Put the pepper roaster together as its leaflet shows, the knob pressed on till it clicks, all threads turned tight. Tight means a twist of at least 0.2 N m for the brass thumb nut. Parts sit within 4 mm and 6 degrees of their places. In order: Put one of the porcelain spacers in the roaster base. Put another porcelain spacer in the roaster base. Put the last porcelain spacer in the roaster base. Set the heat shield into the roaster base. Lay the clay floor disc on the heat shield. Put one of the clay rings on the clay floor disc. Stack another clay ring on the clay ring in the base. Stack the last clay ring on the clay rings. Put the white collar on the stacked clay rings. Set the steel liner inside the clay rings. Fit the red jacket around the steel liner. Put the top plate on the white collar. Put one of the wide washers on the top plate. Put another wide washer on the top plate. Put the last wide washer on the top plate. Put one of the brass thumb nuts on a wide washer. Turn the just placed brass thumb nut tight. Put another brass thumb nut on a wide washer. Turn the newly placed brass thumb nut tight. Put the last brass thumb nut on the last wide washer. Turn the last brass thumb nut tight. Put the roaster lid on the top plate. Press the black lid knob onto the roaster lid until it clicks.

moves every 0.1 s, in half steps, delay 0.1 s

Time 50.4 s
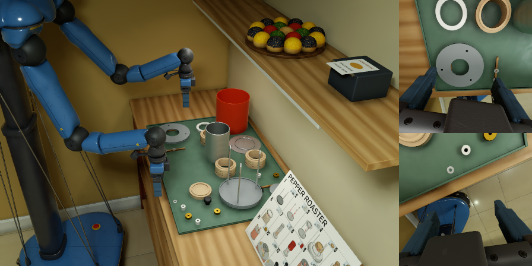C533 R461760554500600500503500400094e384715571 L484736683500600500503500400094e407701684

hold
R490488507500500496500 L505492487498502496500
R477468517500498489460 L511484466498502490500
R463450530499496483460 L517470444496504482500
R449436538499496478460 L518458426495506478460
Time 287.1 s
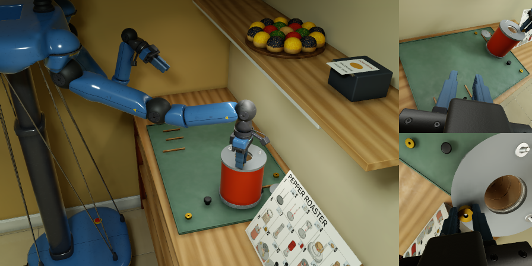C533 R539732554500600500542500591024e462685572 L462696686575555462463487408028e389738703

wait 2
R498500496500540500500
R498500496500580500500
R498500496500594500500
R498500496500590500500
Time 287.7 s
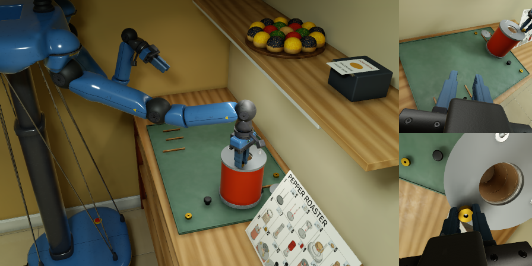C533 R539732554500600500573500569024e462685572 L462696686575555462463487408028e389738703

R498500496498568501500
R498500496498544501500
R498500496500534500500
R498500496500534500500
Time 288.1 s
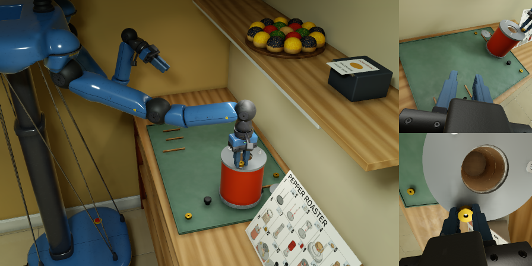C533 R539732554500600500595500530024e462685572 L462696686575555462463487408028e389738703

R498500496498534501500
R498500496498536501500
R498500496500558500500
R498500496500582500500
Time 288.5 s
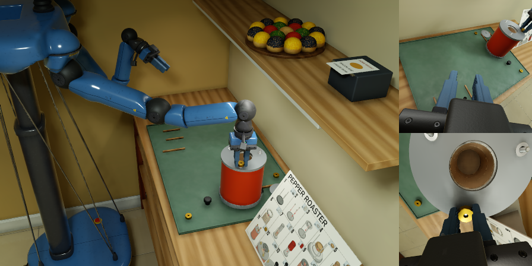C533 R539732554500600500600500503024e462685572 L462696686575555462463487408028e389738703

R498500496500592500500
R498500496501596502500
R498500496501596502500
R498500496500590500500
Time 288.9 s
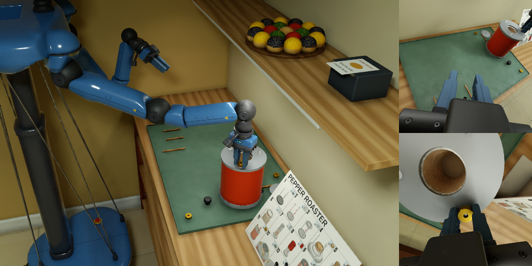C533 R539732554500600500579500439024e462685572 L462696686575554462463487408028e389738703

R498500496500568500500
R497500497501546502500
R497500497501536502500
R498500496501532502500
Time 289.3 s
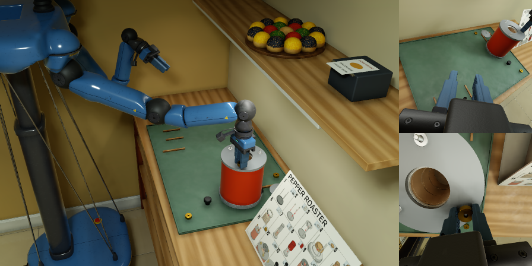C533 R539732554500600500544500410024e462685572 L462696686575555462463487408028e389738703

R498500496501532502500
R498500496500538500500
R498500496500560500500
R498500496500582500500
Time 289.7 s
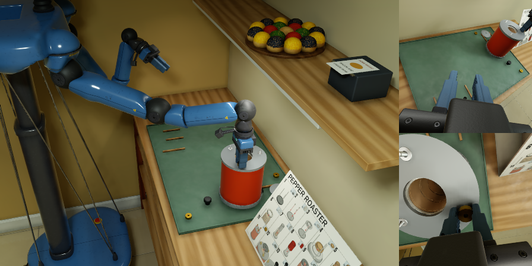C533 R539732554500600500518500402024e462685572 L462696686575555462463487408028e389738703

R497500497500592500500
R498498496501594502500
R498498496501596502500
R498498496500592500500
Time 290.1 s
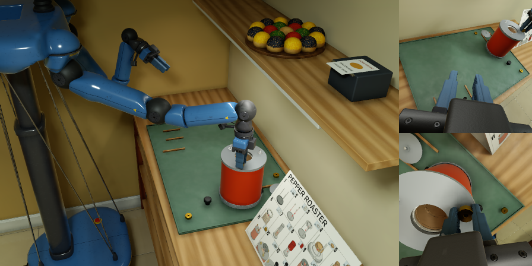C533 R539732554500600500452500412024e462685572 L462696686575555462463487408028e389738703

R498498496498570501500
R499500498500480500500
hold
hold
